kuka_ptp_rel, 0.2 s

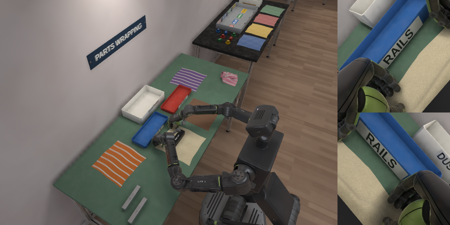R joints 64 26 -61 80 46 -68 29, 621 -103 15, 0 0 -100, 95 31 0, 22, tips 15 28 124, 21 65 125, 4 64 125, -13 64 122, -27 66 109. L joints 68 24 -68 78 48 -67 34, 620 76 15, 0 0 -100, -95 31 0, 19, tips 15 -30 124, 21 -63 126, 4 -64 125, -12 -64 122, -28 -66 109. Torso joints 343. Base. Camera 30 890 1407, 37 -58 -73, -85 -53 -1

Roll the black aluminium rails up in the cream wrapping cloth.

R: PTP_REL {A1 -0.26, A2 0.35, A3 0.02, A4 0.53, A5 -0.07, A6 -0.01, A7 0.16}
R: GRIP(16.7)
R: SET_thumb({thumb_x 0.0, thumb_y 1.7, thumb_z -0.1})
R: SET_middle({middle_x 0.1, middle_y -1.1, middle_z -0.1})
R: SET_ring({ring_x 0.0, ring_y -2.5, ring_z 0.0})
R: SET_little({little_x -0.3, little_y -1.8, little_z 0.0})
L: PTP_REL {A1 -0.10, A2 0.40, A3 0.05, A4 0.81, A5 -0.06, A6 -0.29, A7 0.31}
L: GRIP(10.5)
L: SET_thumb({thumb_x 0.1, thumb_y -2.3, thumb_z 0.0})
L: SET_index({index_x 0.1, index_y 1.7, index_z -0.1})
L: SET_middle({middle_x -0.1, middle_y 2.4, middle_z -0.1})
L: SET_ring({ring_x 0.0, ring_y 2.7, ring_z 0.0})
L: SET_little({little_x -0.1, little_y 3.5, little_z 0.0})
